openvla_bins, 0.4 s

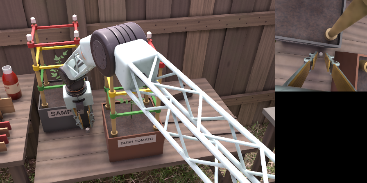R -255 155 1380, 3 69 72, 97 -19 13, 34. Base. Camera 1000, 1 -81 -58

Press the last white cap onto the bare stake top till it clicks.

129 146 146 128 128 128 49 128 128 128
